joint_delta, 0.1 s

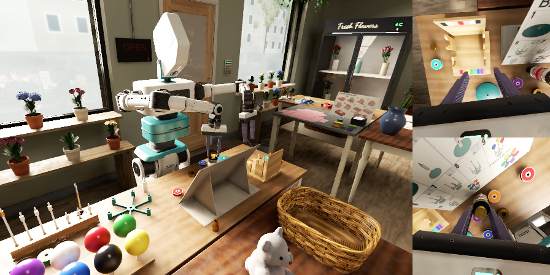R joints 102 0 -104 89 -77 76 -49, 395 73 180, 0 1 -100, -71 -71 -1, 44. L joints 105 70 -102 116 89 -84 51, 434 330 218, 15 1 -99, 10 -99 0, 68. Torso joints 401. Base. Camera 1174 -702 733, -68 63 -38, 67 74 3

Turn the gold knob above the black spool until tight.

R487500512497488514222500 L499500499500499501500500 T501 B500500500
